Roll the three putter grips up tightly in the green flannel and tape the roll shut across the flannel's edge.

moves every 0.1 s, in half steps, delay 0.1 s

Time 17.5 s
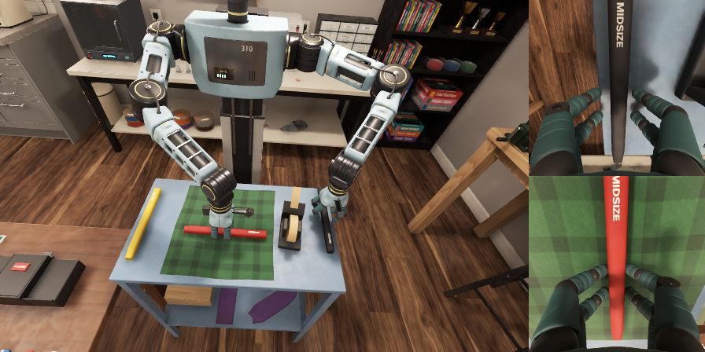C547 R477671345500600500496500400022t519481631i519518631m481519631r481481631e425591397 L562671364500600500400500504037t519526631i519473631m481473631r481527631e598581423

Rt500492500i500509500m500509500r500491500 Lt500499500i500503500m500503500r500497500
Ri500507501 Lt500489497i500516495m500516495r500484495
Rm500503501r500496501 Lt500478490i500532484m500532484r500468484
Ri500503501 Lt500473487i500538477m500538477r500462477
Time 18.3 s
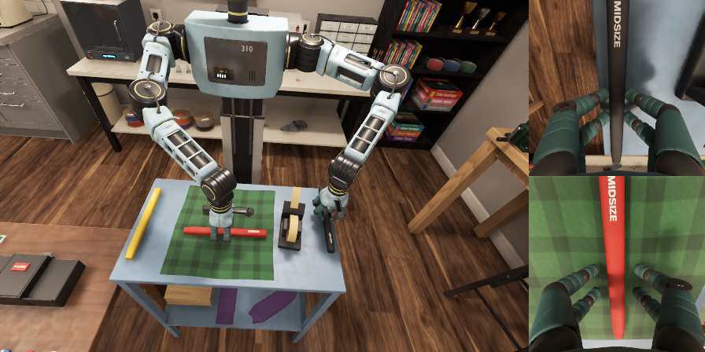C547 R477671345500600500496500400045t519469631i519530631m481531631r481470631e425591397 L562671364500600500400500504017t519516629i519484630m481484630r481516630e598581423

R466408508 Lt500485494i500524488m500524488r500476488
R441412511500512498500 L498480502
R417430514502532498500 L498450502t500486495i500523489r500477489
R401456517502556500500 L498418502m500523489
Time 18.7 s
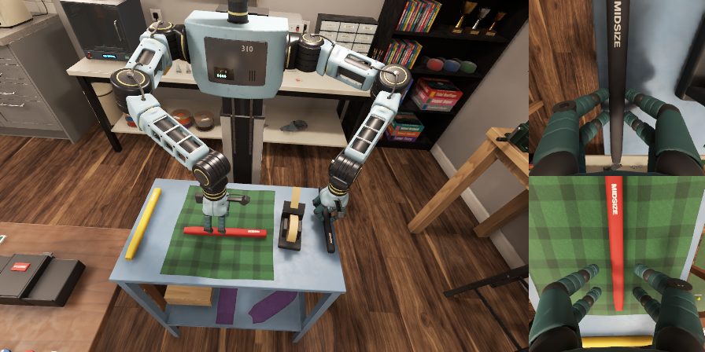C547 R472657346500600499494499400045t519469631i519530631m481531631r481469631e415582395 L562671364500600500400500504017t519517629i519484630m481483630r481517630e598581423

R391476518502580500500 L498396502
R387488520502596500500 L498386502
R383496520502604500500 L500382502r500478489
R381500520502606500500e414488540 L492384502500502500500i500522490r500478490
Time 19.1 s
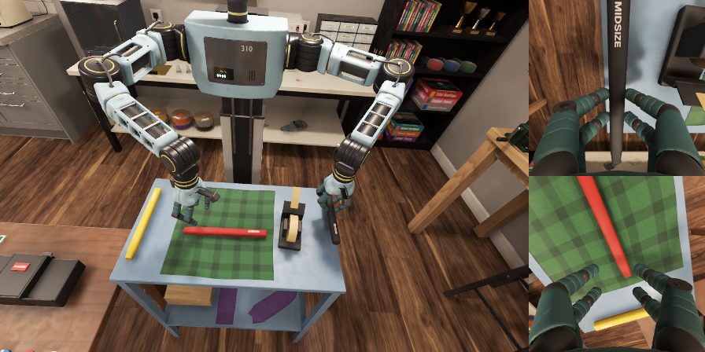C547 R454651349500600499453500412045t519469631i519530631m481531631r481469631e398578399 L562654364500600500400500504017t519517630i519484630m481483630r481517630e600577427

R379500520502608500500e420486542 L480388499498508498500m500522490
R383502520500606500500 L448412495494526494500e487474477
R389506520502606500500 L406446493487550485500
R397518519502590500500 L372476489481570479500
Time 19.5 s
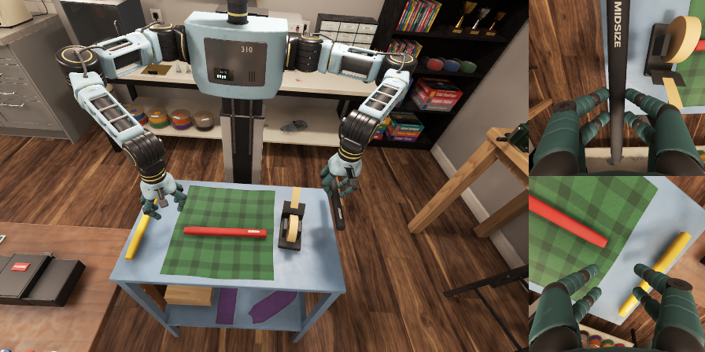C547 R433651352501600499409500459046t519469631i519530631m481531631r481469631e382576407 L559635364501600498400501509017t519517630i519484630m481483630r481517630e601573428

R405538517502560502500 L354494487477578477500
R419552514500532502500 L350500486475582479500
R437560511 L350504488475582481500
R460550508 L352504488475582481500e414484420
